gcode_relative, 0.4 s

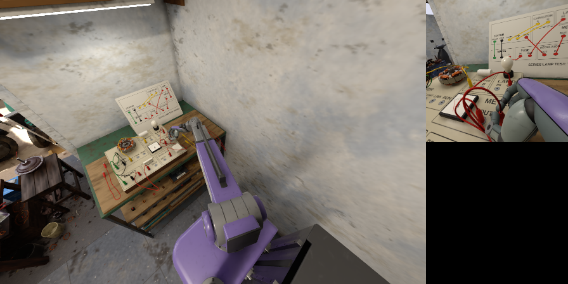R 704 -97 930, 0 73 -68, 100 0 0, 0, tips 21 39 104, 19 55 102, 7 33 77, -8 29 71, -18 31 63. Base. Head -42 50. Camera 13 120 1672, 48 -43 -76, -67 -74 0

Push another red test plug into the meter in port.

G91 G1 X0.5 Y-0.8 Z-0.5 A0.0 B0.0 C0.0 S5.9
M100 (thumb) -1.4 -2.6 -0.2
M100 (index) -0.1 1.9 0.2
M100 (middle) -1.2 3.2 4.2
M100 (ring) 0.4 1.2 4.3
M100 (little) -0.1 0.5 1.1
M100 (base) -0.2 -0.3 -0.1
